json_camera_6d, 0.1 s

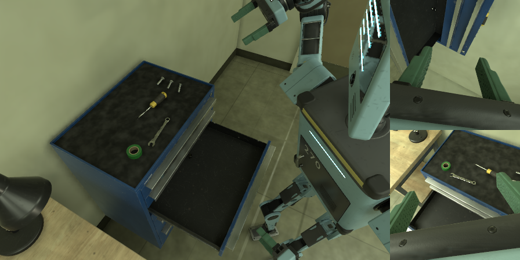R 141 -309 747, -81 45 37, -19 -80 56, 110. L 224 356 819, -50 -46 73, -28 -71 -64, 63. Camera 1152, 0 -63 -77
{"right": {"position": [0.141, -0.309, 0.747], "rotation": [-0.550, -0.391, -0.738, -0.185, -0.805, 0.564], "gripper": 0.110}, "left": {"position": [0.224, 0.356, 0.819], "rotation": [-0.817, 0.530, -0.227, -0.284, -0.712, -0.642], "gripper": 0.063}}

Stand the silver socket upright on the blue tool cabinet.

{"right": {"position": [0.142, -0.310, 0.745], "rotation": [-0.547, -0.393, -0.740, -0.185, -0.805, 0.564], "gripper": 0.110}, "left": {"position": [0.224, 0.354, 0.817], "rotation": [-0.817, 0.528, -0.230, -0.280, -0.714, -0.642], "gripper": 0.063}}
